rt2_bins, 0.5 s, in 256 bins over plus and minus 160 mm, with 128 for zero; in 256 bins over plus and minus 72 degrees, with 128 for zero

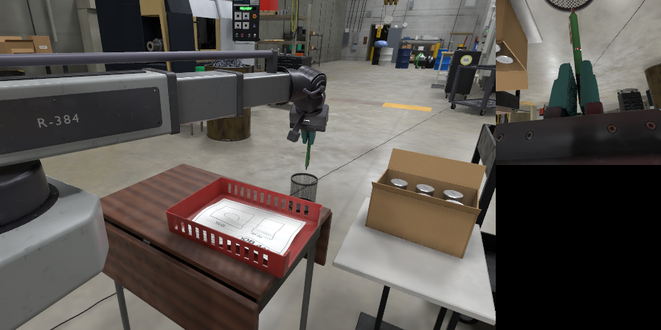R 742 -183 927, 46 8 -88, -17 98 0, 8. Base. Camera -71 -461 1184, 80 47 -38, 51 -86 2

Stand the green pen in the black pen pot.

0 128 128 94 128 129 128 255 128 128 128
